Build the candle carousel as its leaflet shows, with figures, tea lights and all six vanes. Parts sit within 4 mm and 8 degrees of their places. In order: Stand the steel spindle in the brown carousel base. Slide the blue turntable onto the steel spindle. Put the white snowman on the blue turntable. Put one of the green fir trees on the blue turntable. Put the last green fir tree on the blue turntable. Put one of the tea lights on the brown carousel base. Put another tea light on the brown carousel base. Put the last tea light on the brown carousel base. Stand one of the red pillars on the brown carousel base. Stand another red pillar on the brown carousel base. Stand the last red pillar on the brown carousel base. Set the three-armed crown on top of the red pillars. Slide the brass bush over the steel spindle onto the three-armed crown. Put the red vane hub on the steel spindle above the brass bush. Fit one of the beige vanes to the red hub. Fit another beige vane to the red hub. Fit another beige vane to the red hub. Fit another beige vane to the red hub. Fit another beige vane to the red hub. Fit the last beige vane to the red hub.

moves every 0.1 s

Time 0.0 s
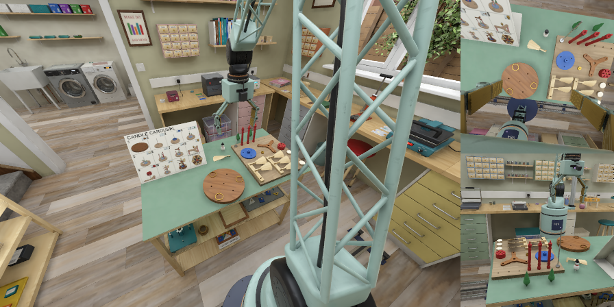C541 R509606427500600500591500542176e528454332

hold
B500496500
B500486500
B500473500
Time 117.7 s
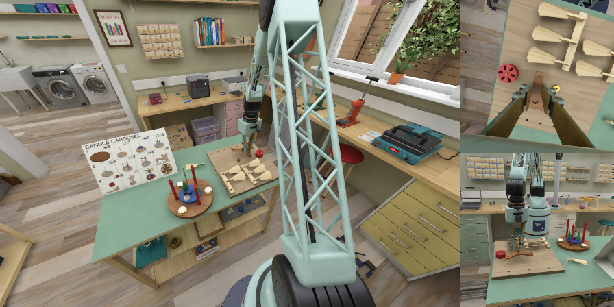C541 R528666457500600501417501444025e534491385

R459467472499466500500
R455468470498463500500
R454468470498463500500
R454468469498463500500
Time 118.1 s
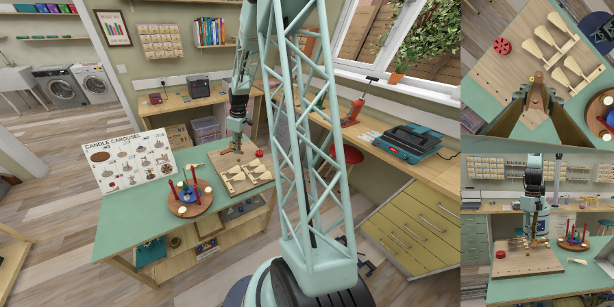C541 R509652445501600502459502409025e524478370

R454468469498463501500
R455469469497462501500
R455469470497462501500
R454468470498463501500
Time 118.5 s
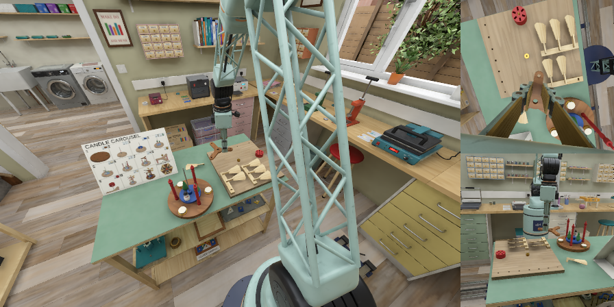C541 R490639432501600502514502401025e515469355

R454468469498463501500
R454468469498463501500
R454468470498463501500
R454469469498463501500
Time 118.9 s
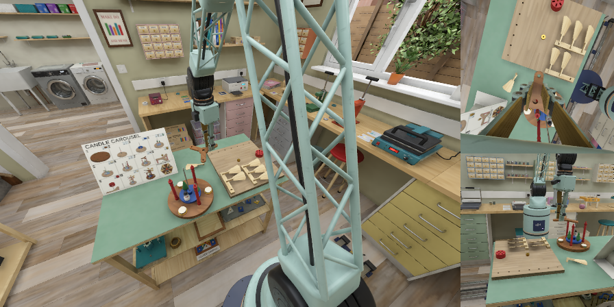C541 R470625419501600503564501423025e508461340

R455472467497463501500
R457478461497465501500
R461487455498468501500
R469498454498475501500
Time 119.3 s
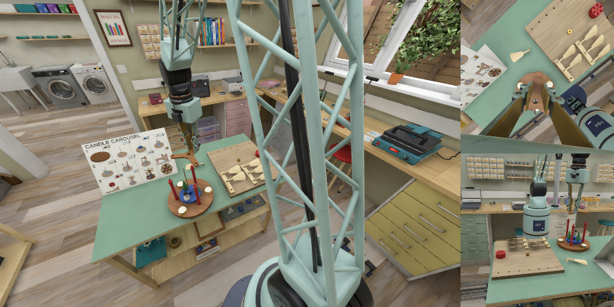C541 R453617402502600502593499463025e503457327

R478505459498483501500
R487508470498490502500
R494507480498495502500
R498504491
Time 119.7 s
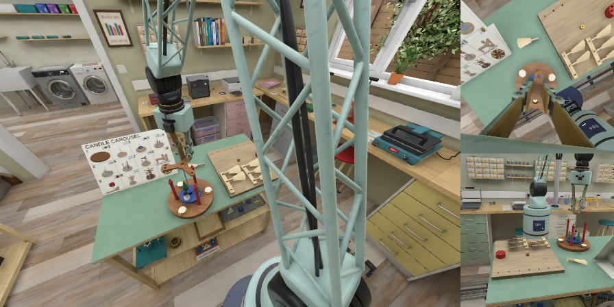C541 R448620390500600502597500476025e501455320

hold
hold
R500501501499499500500
hold
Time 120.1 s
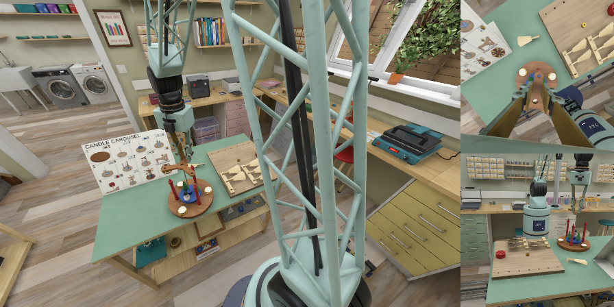C541 R448620390500600500597500477025e501455321

R500500500
hold
R501502500
R501506500
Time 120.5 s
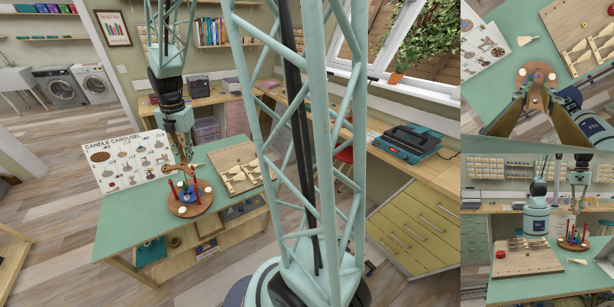C541 R448621390500600500597500477025e501455321

R500507500
R500507500
R500509500
R500514500
